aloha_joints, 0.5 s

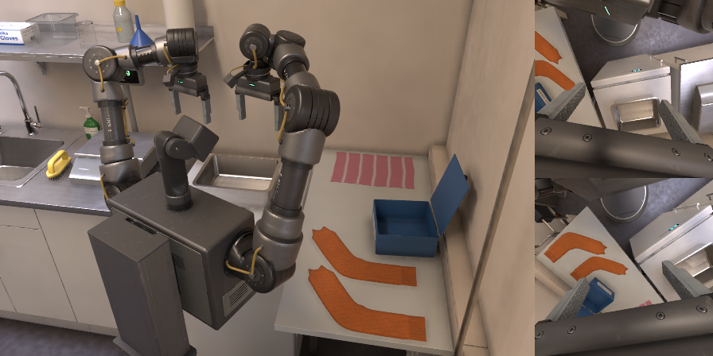R joints 164 9 -126 80 70 109 -59, 311 -63 518, 0 0 -100, 0 100 0, 110. L joints 165 23 -124 97 83 115 -43, 275 158 494, 0 0 -100, 0 100 0, 110. Torso joints 702. Base. Camera -563 -774 1055, 66 52 -54, 60 -80 -4
[2.881, 0.400, -2.166, 1.698, 1.448, 2.011, -0.743, 1.00, 2.857, 0.154, -2.202, 1.398, 1.214, 1.911, -1.038, 1.00, 0.702, 0.000, 0.000, 0.000]

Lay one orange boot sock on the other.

[2.882, 0.401, -2.166, 1.699, 1.448, 2.011, -0.742, 1.00, 2.858, 0.153, -2.201, 1.398, 1.213, 1.911, -1.038, 1.00, 0.702, 0.000, 0.000, -0.266]
